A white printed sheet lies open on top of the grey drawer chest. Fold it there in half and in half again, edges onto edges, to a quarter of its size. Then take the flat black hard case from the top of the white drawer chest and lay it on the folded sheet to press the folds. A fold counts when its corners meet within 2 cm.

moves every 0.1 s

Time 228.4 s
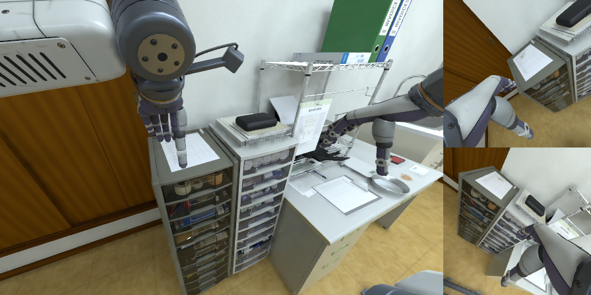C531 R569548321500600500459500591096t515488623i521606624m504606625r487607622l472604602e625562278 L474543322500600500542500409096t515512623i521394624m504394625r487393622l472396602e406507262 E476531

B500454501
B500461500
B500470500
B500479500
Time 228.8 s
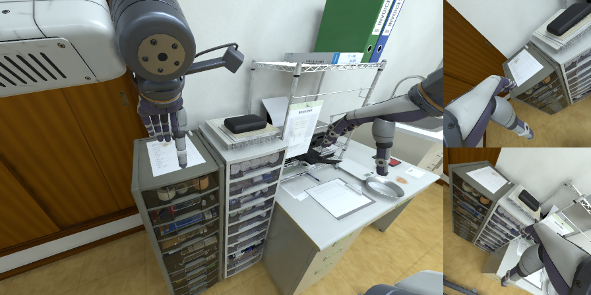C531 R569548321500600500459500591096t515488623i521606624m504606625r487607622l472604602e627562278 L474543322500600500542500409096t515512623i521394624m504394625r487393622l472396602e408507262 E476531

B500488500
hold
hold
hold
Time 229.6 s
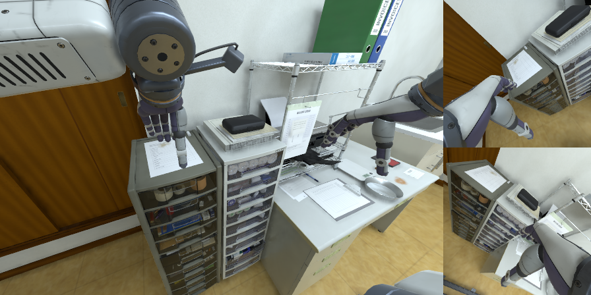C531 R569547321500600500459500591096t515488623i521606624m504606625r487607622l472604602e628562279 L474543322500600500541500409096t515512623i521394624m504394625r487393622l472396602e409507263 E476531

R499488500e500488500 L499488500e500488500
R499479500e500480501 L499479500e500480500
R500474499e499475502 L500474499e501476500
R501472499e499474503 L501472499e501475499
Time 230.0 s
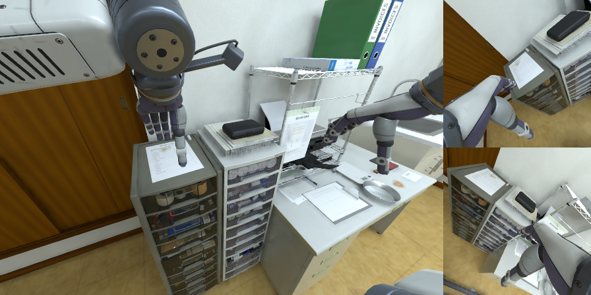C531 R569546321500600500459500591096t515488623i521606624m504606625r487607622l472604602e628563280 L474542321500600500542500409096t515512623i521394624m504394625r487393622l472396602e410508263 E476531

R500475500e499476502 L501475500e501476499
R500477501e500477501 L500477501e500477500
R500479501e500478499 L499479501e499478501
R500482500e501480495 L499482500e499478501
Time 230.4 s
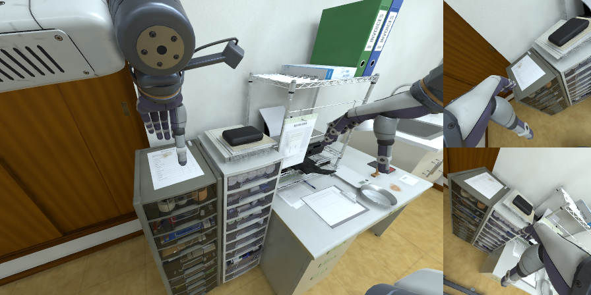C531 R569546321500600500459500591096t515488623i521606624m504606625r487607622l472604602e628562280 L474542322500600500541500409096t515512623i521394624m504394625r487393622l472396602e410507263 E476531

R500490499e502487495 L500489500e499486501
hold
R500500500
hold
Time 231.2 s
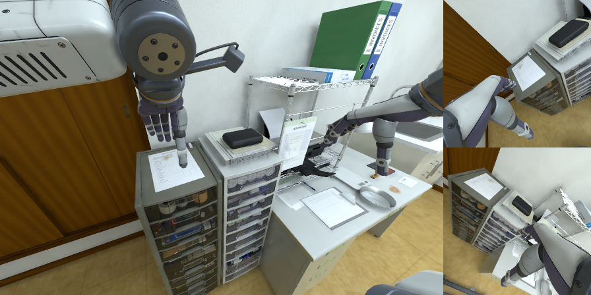C531 R570547321500600500459500591096t515488623i521606624m504606625r487607622l472604602e629562278 L475543322500600500541500409096t515512623i521394624m504394625r487393622l472396602e410507264 E476531

E533520
E540524
E531518
hold
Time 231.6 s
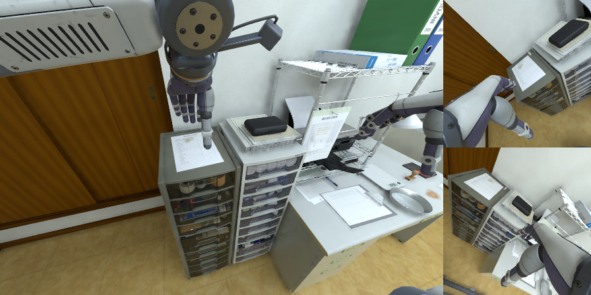C536 R583545311500600500472500596096t515488623i521606624m504606625r487607622l472604602e635560260 L488541325500600500528500404096t515512623i521394624m504394625r487393622l472396602e416505276 E484536

hold
hold
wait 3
Lt501500500i500499500
Lt520488503i501493497m500496500r500499500
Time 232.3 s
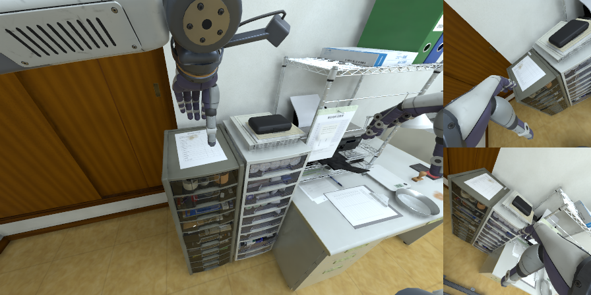C536 R584545310500600500474500596096t515488623i521606624m504606625r487607622l472604602e636560258 L490541325500600500527500404096t515512623i521394624m504394625r487393622l472396602e417504277 E485536

Lt550458495i502483492m500486497r499491497l499498499
Lt559429477i504468479m500466488r498484494l495492495
Lt535411458i505470478m500466485r496470483l491486489
Lt495421455m500471482l490485486
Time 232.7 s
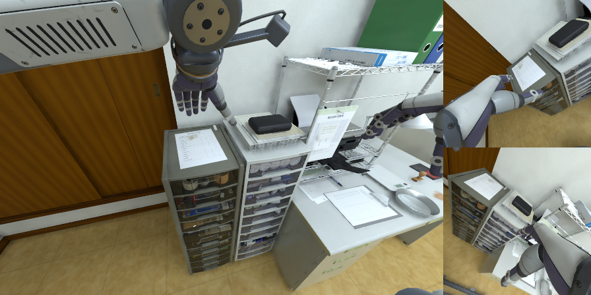C536 R584545310500600500474500596096t515488623i521606624m504606625r487607622l472604602e636560258 L490541325500600500527500404066t580446604i525368609m504363616r485375615l467389598e417504277 E485536

Lt478451471r497485488l493490490
Li501495495m501491491r499494494
Lt490493497i500496496r499495494l498497496
Li500497496r499495494l499498497
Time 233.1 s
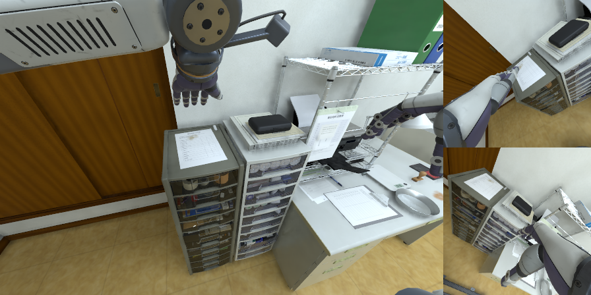C536 R584545310500600500474500596096t515488623i521606624m504606625r487607622l472604602e636560259 L490541325500600500527500404030t558397575i527359600m505347602r483359602l461379588e417504277 E485536

Ri499500500m500491500r500498500 Lt497499500i500497496l500498497
Ri497500500m500470494r500475500l501490505 Lr500498498
Ri495500500m501447474r501445484l504460505
Ri495500500m502449453r502440459l507438484
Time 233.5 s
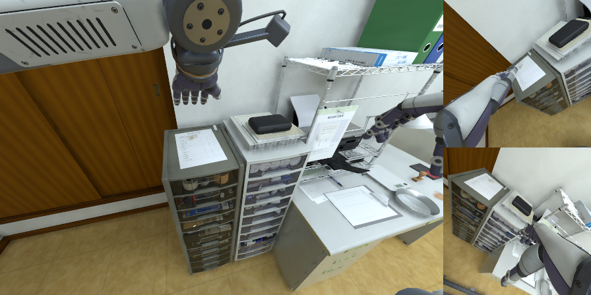C536 R584545310500600500474500596087t515488623i518605624m504574618r488579621l473590608e636560258 L490541325500600500527500404029t555396575i526358599m505346602r482355597l461379588e417504277 E485536

Rm502469457r502461446l506448457 Li500497496
Rr502487461l503475456
Rm501499492l500497472
Rr500500496l500500493
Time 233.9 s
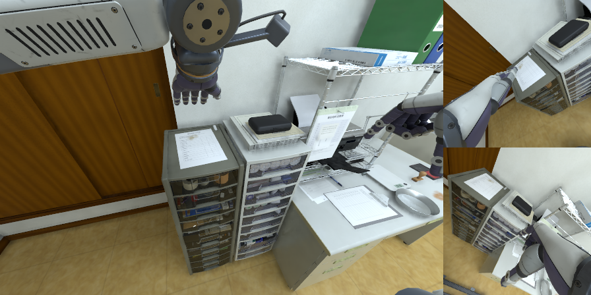C536 R584545310500600500474500596072t515488623i515605624m506543575r490540567l478539564e636560259 L490541325500600500527500404029t555396575i526358599m505346602r482355597l461379588e417504277 E485536

Rm500500499l501500498
Rr500500499l501500498
Rl501500498
hold
Rl500500499
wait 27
L496510507501503500500
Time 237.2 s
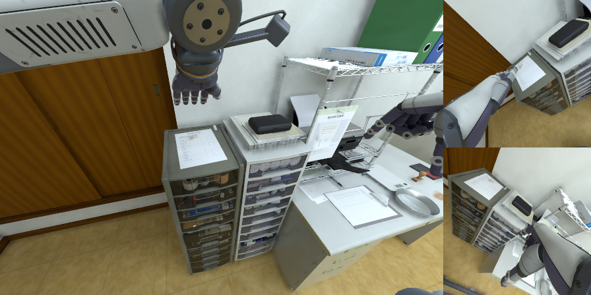C536 R584545310500600500474500596072t515488623i515605624m506544574r490540566l479539560e636560258 L490541325500600500526500404029t555396575i526358599m505346602r482355597l461379588e417504277 E485536

L491521515503507500500
L485533524504511500500
R499500501 L482538529505513499500
L481542532506513499500e471531505
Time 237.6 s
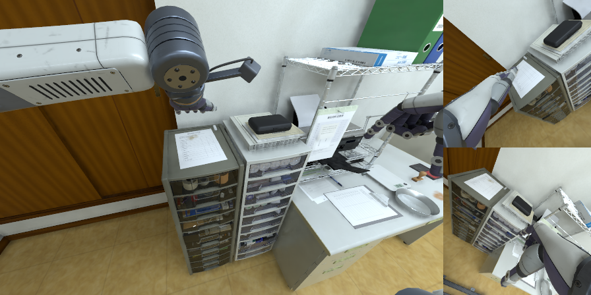C536 R584545310500600500474500596072t515488623i515605624m506544574r490540566l479539560e636560258 L484554335501600506511506401029t555396575i526358599m505346602r482355597l461379588e409513280 E485536

L482542531506514499500e473531503
L482542530506514500500
L482542530506514500500
L482543531506514499500
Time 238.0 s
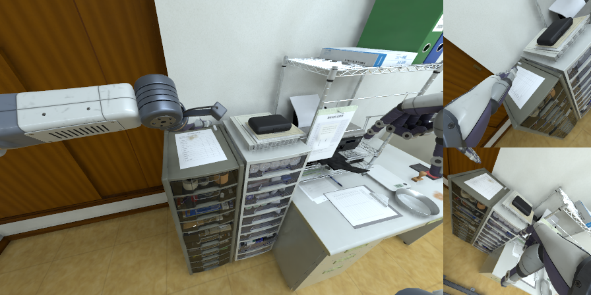C536 R584545310500600500474500596072t515488623i515605624m506544574r490540566l479539560e636560258 L477571348503599513492513401029t555396575i526358599m505346602r482355597l461379588e398526281 E485536

L482542532506513499500
L482542532506513499500e483533498
L482541532506513499500e487530498
L482541533505513499500e490530499
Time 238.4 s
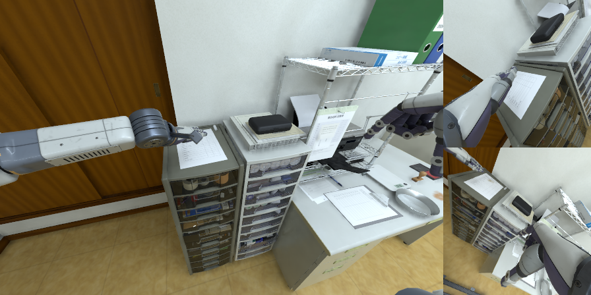C536 R584545310500600500474500596072t515488623i515605624m506544574r490540566l479539560e636560258 L471586359506598519476520405029t555396575i526358599m505346602r482355597l461379588e392540281 E485536

L483540534505512499500e495528501
L483539536505511499500
L484539537504510499500
L485538538503509499500
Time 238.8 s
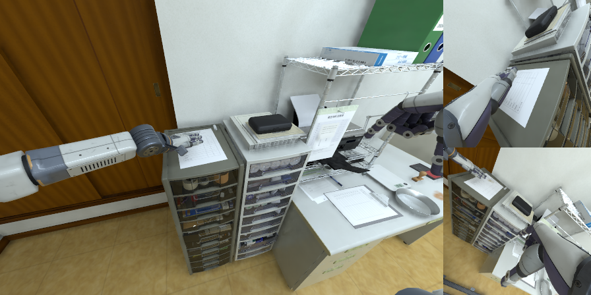C536 R584545310500600500474500596072t515488623i515605624m506544574r490540566l479539560e636559259 L463603375511597523460526412029t555396575i526358599m505346602r482355597l461379588e391550282 E485536

L486536538503508499500
L487533537502508499500
L489529533502507499500
L491522527502505500500
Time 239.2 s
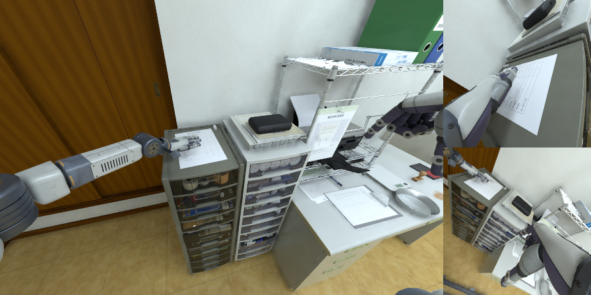C536 R584545310500600500474500596072t515488623i515605624m506544574r490540566l479539560e636559259 L459616389515596524451529418029t555396575i526358599m505346602r482355597l461379588e398561287 E485536

L493517519501503500500
L496508510501502500500
L499503504
hold
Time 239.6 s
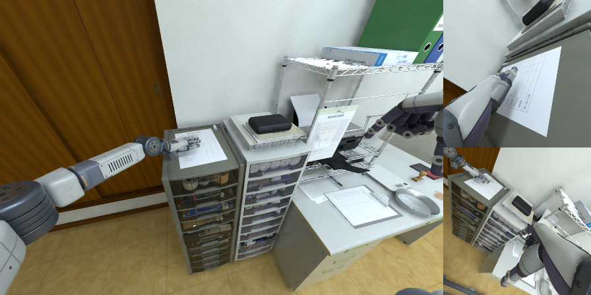C536 R584545310500600500474500596072t515488623i515605624m506544574r490540566l479539560e636559259 L457619393516596525449529419029t555396575i526358599m505346602r482355597l461379588e403568289 E485536

hold
hold
hold
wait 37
R498510508501500500500t500503501i500494501 L500507499
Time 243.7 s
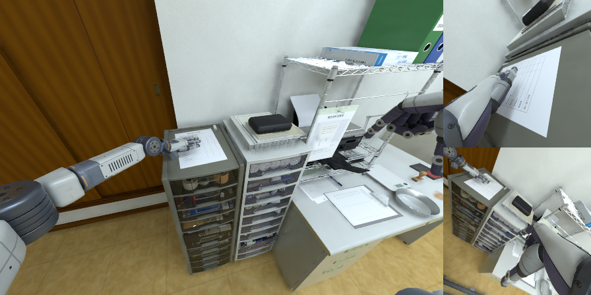C536 R584545310500600500474500596072t515488623i515605624m506544574r490540566l479539560e636559259 L457619393516596525449530419029t555396575i526358599m505346602r482355597l461379588e403568289 E485536

R496520518502500501500t500512502i500483502 L499515499
R494531528503500501500t500511501i500483501e500515491 L499520499e503508501
R493537534505500501500t500513500i500487500e499516492 L499518500
R492540536506500501500t500509500i500496500e499517492 L500515500
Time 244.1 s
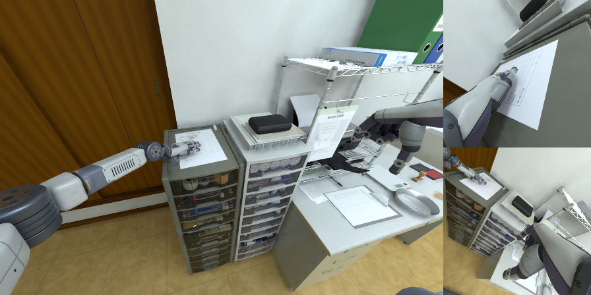C536 R582555319499600504474496596050t515500625i515587625m506544574r490540566l479539560e636564256 L457626393516596525449530419029t555396575i526358599m505346602r482355597l461379588e404571289 E485536

R492542536505500501500t500503500i500495500e499515494 L500512500
R492541536505500502500t500515500i501483499m500500498r500501498l500501498e498514498 L500507500m500501501
R492542538506500502500t500504500i500495500m500500499r500501500l500501500 L500506499i501498497
R491542538506501502500t501518499i501488499m500500498r500500498l500501498 L502505492i501498497m500502503
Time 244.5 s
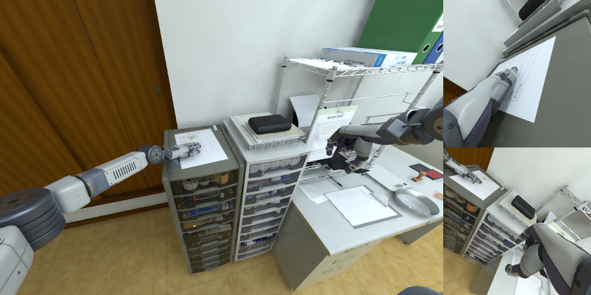C536 R579570332497600509474490596035t515510625i516576625m506544573r490540565l479539559e635569255 L457628393517595526450531419031t555396575i526356596m504345600r482355597l461379588e404573289 E485536

R490542536507501501500t500496500i499510501m500500501r500500501l500500501e499504501 L504504484m500503503r500501501
R488542533508500502500 L507503472498502501500i502499497m500504504
R485543531510500502500i499511500e499506503 L508503463m500503503
R481544527512501503500e499505503 L509504458498502501500i502499497m500504505r500502502l499498497
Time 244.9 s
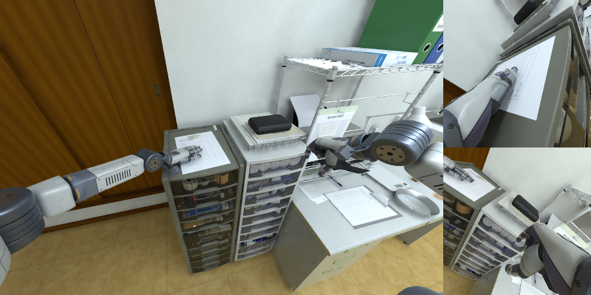C536 R574589348495598520474479594040t515509625i515584626m506544574r490541566l478539559e635570255 L459628384517595526449531420032t555396575i527355595m504345599r482354596l461379588e397568285 E485536

R476543524514501504500e499501506 L510504458498502501500i501498496
R473540517516500504500 L510504460498502501500i501498494
R472537510517500504500 L509504462498502501500i501497493m501505506r501502503
R471532503517500504500 L508504466i500499498m501506507
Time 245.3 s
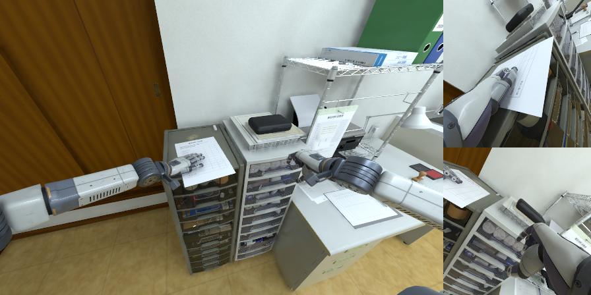C536 R563605356490591539477459588042t515508625i515586625m506544574r490541566l478539560e634571258 L463628369517595526447531421033t555396575i528354592m503344599r482354596l461379588e388568279 E485536

R471527498517499505500 L507504471i499502503
R472524494517499505500 L506504475497501501500i499505508m501507507r501503503
R470523491518500505500 L505504481i499503505m501507507
R466522487518500505500e471581474 L503500486498501501500m502507508
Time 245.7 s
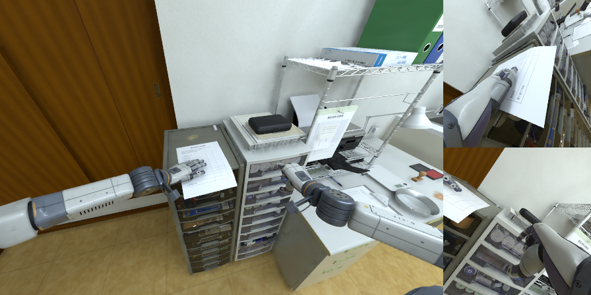C536 R552614355484579559480438576042t515508625i515586625m506544574r490541566l478539560e631584257 L466628359517595526446531422031t555396575i527356596m504346600r482355597l461379588e384571274 E485536

R464520484519500505500e459586462 L501492492498501501500i500501501
R466518483519500505500e450577453 L496485499497503501500m501507508r501502502
R470515484517500504500e448563453 L488484508497506501500m501505505r501500500
R474514486515500503500e447549456 L480487515498508501500m499498498r500498498
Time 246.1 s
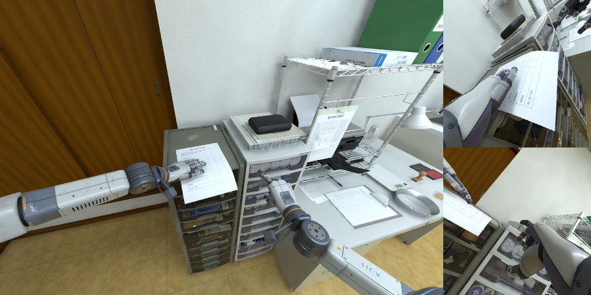C536 R538621349479560577485420559042t515508625i515586625m506544574r490541566l478539560e613615241 L464624358518596523442529424027t555396575i527357597m505352608r483357600l461379588e383565274 E485536

R476512487514500503500e443542456 L476491519499509501500m499495495e500481503
R478512488513500503500e447532462 L477494519500509501500m499495494e500506499
R479513489512500503500e465519478 L478498517499509501500e500525497
R475513488512500503500e487507499 L475499518499510501500
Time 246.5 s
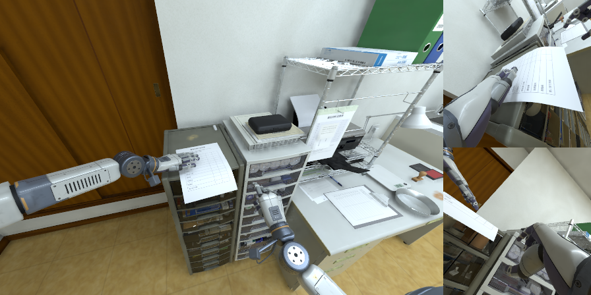C536 R529625344478545587489411543042t515508625i515586625m506544574r490541566l478539560e594628227 L455621365519596520433527431029t555396575i527357597m504347603r483355598l461379588e383564275 E485536

R469514486516499504500e497504516 L470499523499512501500
R461514484518499504500 L467498526499514501500
R455513483519499505500 L466498527499515501500
R450509484518500505500 L467501525500514501500
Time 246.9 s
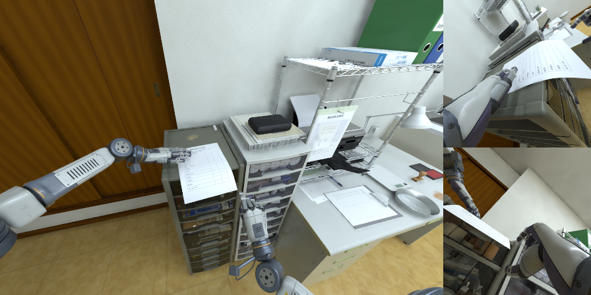C536 R514630338475523594494403522042t515508625i515586625m506544574r490541566l478539560e589631234 L442620375521597514421525444030t555396575i527357597m504347602r483355598l461379588e389572279 E485536

R449505486515499504500 L471510522500512501500
R451502488512499503500e462516514 L478517516500509501500
R459502490510499502500 L488519509499505501500
R469502493507500502500 L495516503
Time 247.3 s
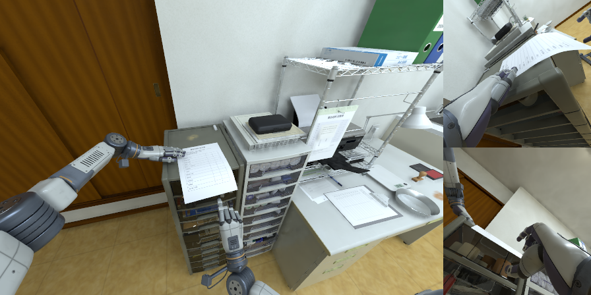C536 R495631333474504597499400503042t515508625i515586625m506544574r490541566l478539560e575637240 L434625381522597511415525455030t555396575i527357597m504347602r483355598l461379588e403574287 E485536

R483500496504500501500 L498509500500500501500
hold
Lm500502504
Lm500503504
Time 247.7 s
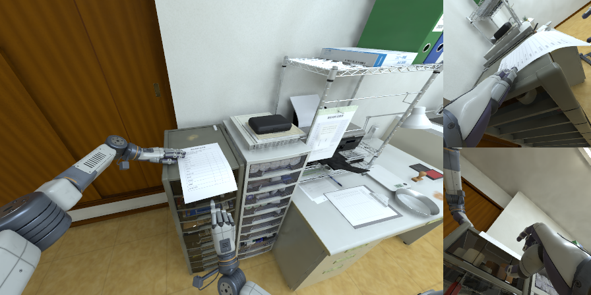C536 R491630332474500597500400500042t515508625i515586625m506544574r490541566l478539560e571638242 L434627381523597512415526455031t555396575i527356596m504344599r483354596l461379588e404575288 E485536

Lm500504505
Lr499501502
L499504500m500504504
Lr500501500
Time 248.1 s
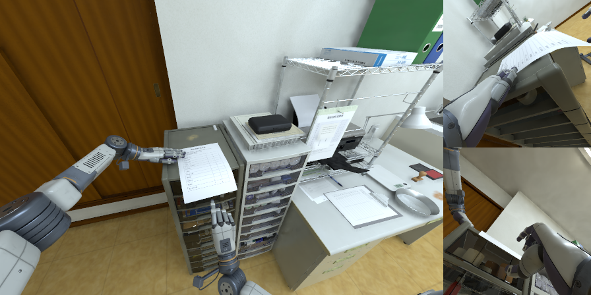C536 R491630332474500597500400500042t515508625i515586625m506544574r490541566l478539560e571638242 L434626381523596512415526455031t555396575i527357597m504345601r482355598l461379588e404576288 E485536

R500501501 Lm501507507r500499498
R499501502 Lm501504503
R499501502 Lm501507506r500499498
Lm501507506r500498497
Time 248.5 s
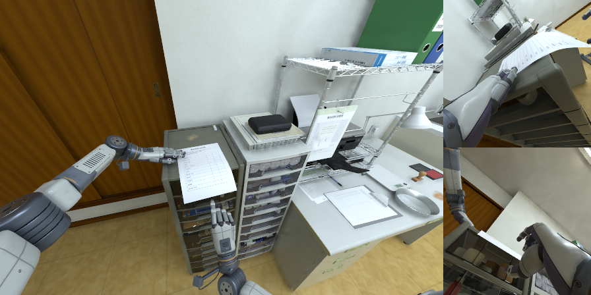C536 R490631332474500597500400500042t515508625i515586625m506544574r490541566l478539560e571639242 L434626382524596513415527455030t555396575i527357597m504346602r482356599l461379588e404576288 E485536

Lm501503501r500497496
Lr500497495
Lm501502500r500497495
Lm500503502r500498495
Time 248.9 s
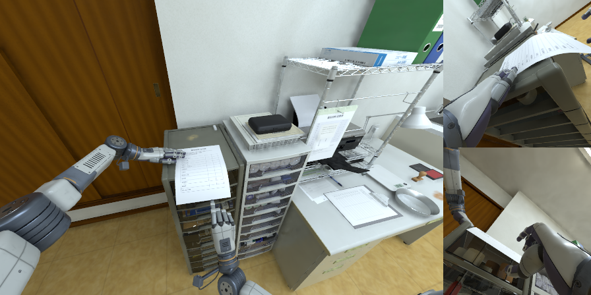C536 R491631332474500597500400500042t515508625i515586625m506544574r490541566l478539560e571639242 L434627381524596512415527455030t555396575i527357597m505346600r482355598l460379588e404576288 E485536

Lm499505504r500497494
Lm499506506
Lr500501502
Lm500505506r500501503
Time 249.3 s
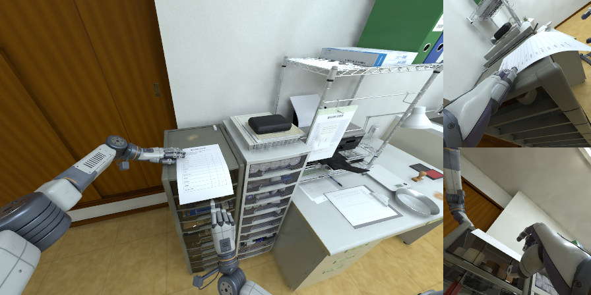C536 R490631332474500597500400500042t515508625i515586625m506544574r490541566l478539560e571638242 L434627381523597512415526455031t555396575i527356596m505346599r482352593l460379587e404576288 E485536

Lm500505507r500502504
Lm500506508r500502503
Li500501502m499507509
Lm499506508r500501501
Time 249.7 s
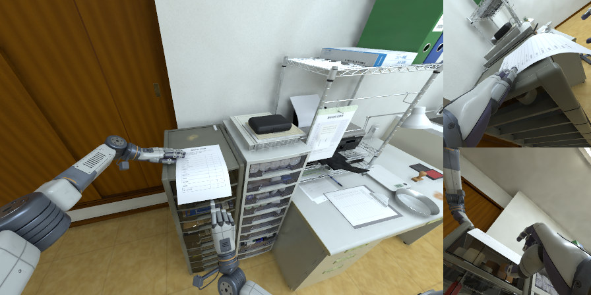C536 R491631332474500597500400500042t515508625i515586625m506544574r490541566l478539560e571639242 L434627381523596512415526455031t555396575i527356597m505346600r482355597l460379587e404576288 E485536

Li500500501
hold
hold
Li500500499m499507508l499497496
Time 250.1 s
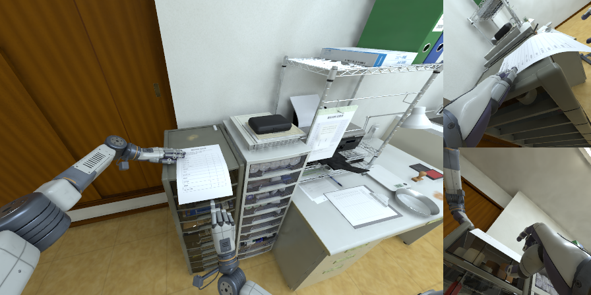C536 R491631332474500597500400500042t515508625i515586625m506544574r490541566l478539560e571639242 L434626381524596512415527455031t555396575i527357597m505345601r482355597l460378587e404576288 E485536

hold
Lm499507508
Li500500499
Li500500498m500507507
Li500500498
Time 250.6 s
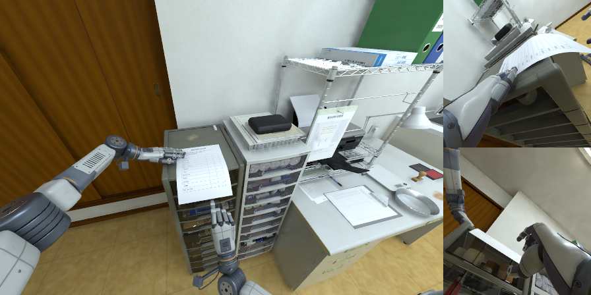C536 R491631332474500597500400500042t515508625i515586625m506544574r490541566l478539560e571639242 L434626381524596513415527455029t555396575i526358599m504346602r482355597l460377585e404576288 E485536

Li500500497
Li500499496m500507507
Li501497492
Li501498497
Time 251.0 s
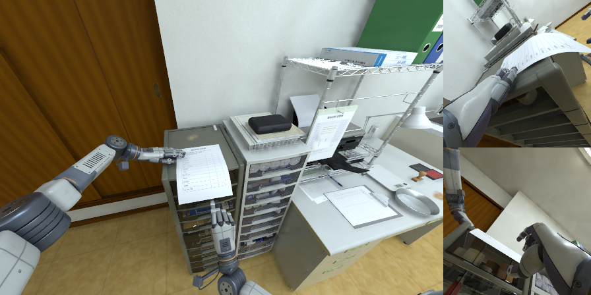C536 R491631332474500597500400500042t515508625i515586625m506544574r490541566l478539560e571638242 L434626381524596512415527455031t555396575i527356593m504346601r482355597l460377585e404576288 E485536

Li500498500
Li500501504m499508508
hold
Lm500508509
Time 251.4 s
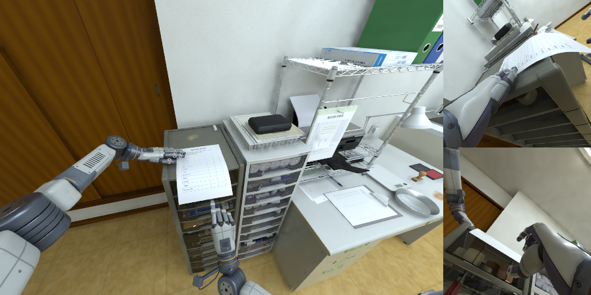C536 R491631332474500597500400500042t515508625i515586625m506544574r490541566l478539560e571639242 L434626381524596512415527455031t555396575i527356596m504346601r482355597l460376585e404576288 E485536

Rt500501499i500497500 Lm500509509
R493502507500502500500t500504499i500495500
R485503515500504500500t500505500i500494500e483503516
R480500521500504500500t500505500i500495500e480503526
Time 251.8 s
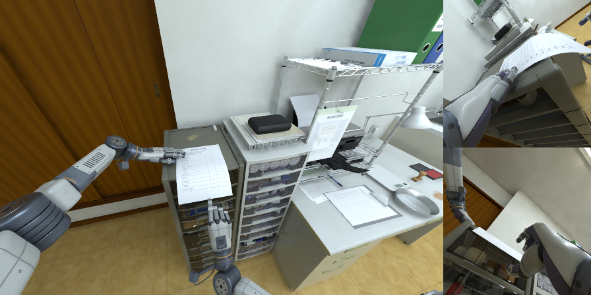C536 R487631336477500597500400500035t515512624i515580625m506544574r490541566l478539560e567639245 L434626382524596513415527455030t555396575i527356596m504347602r482355597l460376585e404576288 E485536

R481496524500504500500t500504500i500495500e484501529 Lm500508509
R487491522t500503500i500495500e491500526
R493489517t500503500i500495500e499498523
R498492510499500499500t500504500i500495500e504498515
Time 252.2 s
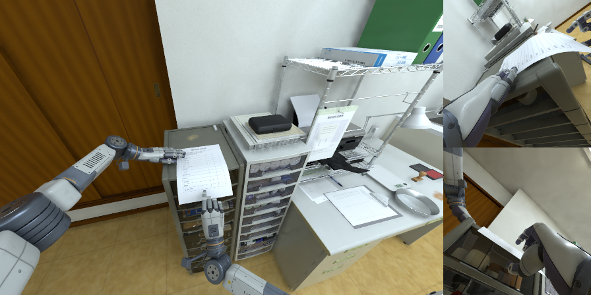C536 R483627343480499598500400499028t515516624i515574625m506544574r490541566l478539560e563639255 L434626381524596513415527455030t555396575i527356596m504346601r482355597l460376585e404576288 E485536

R499496505t500504500i500495500
Rt500504500i500495500 Lm500510510
Rt500504500i500495500
Rt500504500i500495500
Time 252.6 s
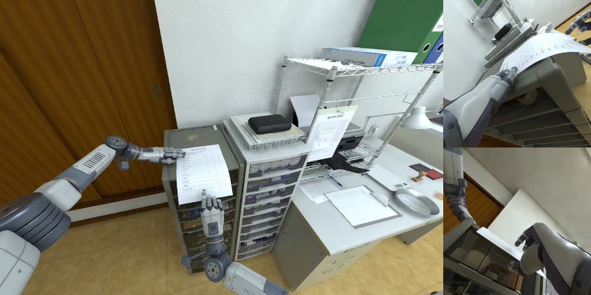C536 R482627344480500598500400500021t515521624i515569625m506544574r490541566l478539560e564639257 L434626381524596513415527455030t555396575i527356596m504346602r482355597l460376585e404576288 E485536

Rt500504500i500495500
Rt500504500i500495500
Rt500504500i500495500
Rt500504500i501495500
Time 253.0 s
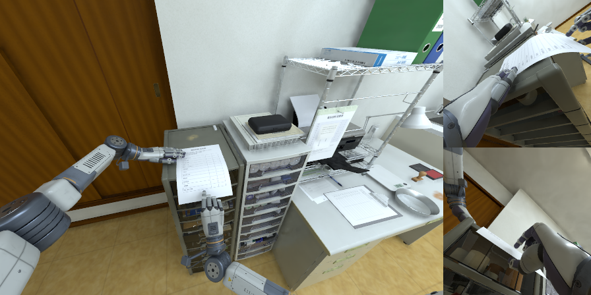C536 R482627344480500598500400500013t515525624i515563626m506544574r490541566l478539560e564639257 L434626382524596513415527455030t555396575i527356596m504347602r482355597l460376585e404576288 E485536

Rt500504500i501495500
Rt500504500i501495500
Rt499504500i500495500
Rt499504500i500495500
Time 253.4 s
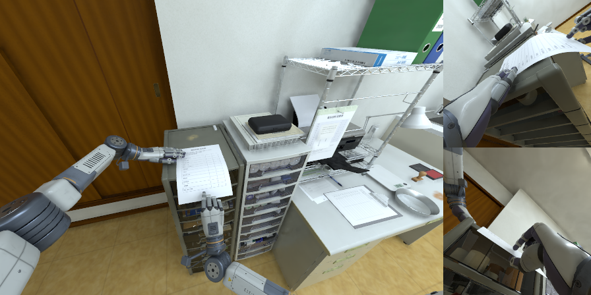C536 R482627344480500598500400500006t515530624i516557626m506544574r490541566l478539560e564639257 L434626382524596513415527455030t555396575i527356596m504347602r482355597l460376585e404576288 E485536

Rt500505500i500495500
Rt500505500i500495500
Rt500505500i501494499
Rt500505500i501494499
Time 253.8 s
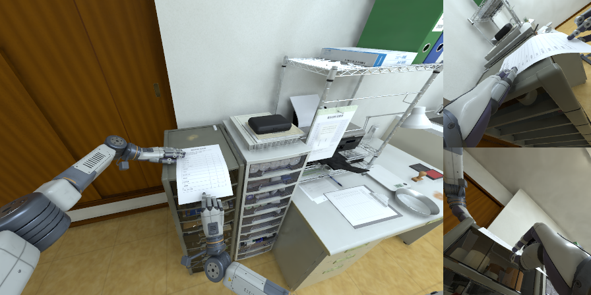C536 R482627344480500598500400500000t515536624i517551625m506544574r490541566l478539560e564639257 L434626382524596513415527455030t555396575i527356596m504347602r482355597l460376585e404576288 E485536

Rt500505500i501495499
Rt500505500
Rt500506500
Rt500507500
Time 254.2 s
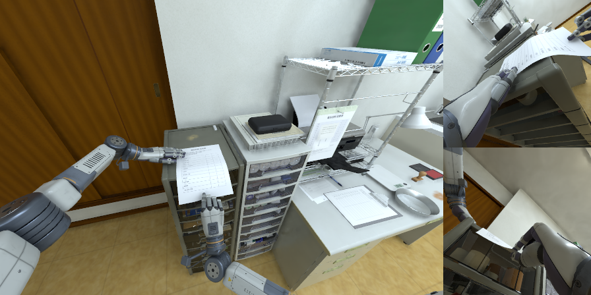C536 R482627344480500598500400500000t515538625i517551626m506544574r490541566l478539560e564639257 L434626382524596513415527455030t555396575i527356596m504347602r482355597l460376585e404576288 E485536

Rt500508499
Rt500506498i500497499
Rt501512496i501490497m500500499r500500499l501500499 Lm499509509
Rt502518493i503483493m500500497r500500497l501500497
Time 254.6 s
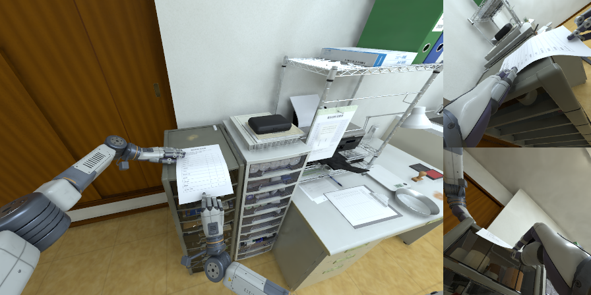C536 R482627344480500598500400500000t515539626i516552626m506544574r490541565l479539559e564639257 L434626382524596513415527455030t555396575i527356596m504347602r482355597l460376585e404576288 E485536

Rt502521492i503481492
Rm500500497r500500497
Ri503481492m500500497r500500497l500500498
Rm500500497l500500498
